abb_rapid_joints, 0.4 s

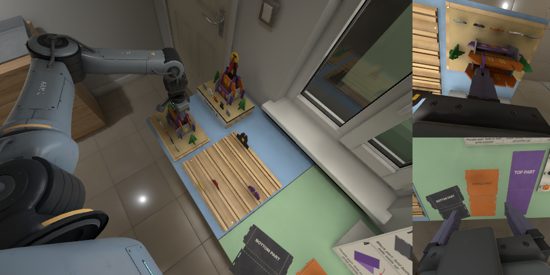R joints -36 129 9 124 -46 9 143, 371 -384 254, 0 0 -100, 0 -100 0, 94. L joints 84 70 -106 93 -69 -3 104, 435 472 157, 0 1 -100, 15 99 1, 3. Torso joints 554. Base. Head 47 63. Camera 203 47 842, 31 34 -89, 74 -68 0
T_ROB_R: MoveAbsJ [-35.6,128.8,8.6,124.5,-46.0,8.5,143.4], vmax, fine, tool0;
T_ROB_R: g_MoveTo 94.0;
T_ROB_L: MoveAbsJ [84.1,69.6,-105.9,92.9,-68.9,-3.3,104.3], vmax, fine, tool0;
T_ROB_L: g_MoveTo 3.0;
Set_torso [554.0];
Set_base [0.0,0.0,0.0];
Set_head [47.5,62.9];

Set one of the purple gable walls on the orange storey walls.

T_ROB_R: MoveAbsJ [-35.6,128.8,8.6,124.5,-46.0,8.6,143.4], vmax, fine, tool0;
T_ROB_L: MoveAbsJ [84.1,69.4,-105.9,92.3,-69.1,-2.7,103.9], vmax, fine, tool0;
T_ROB_L: g_MoveTo 28.0;
Set_base [0.1,0.0,0.0];
Set_head [47.4,62.9];
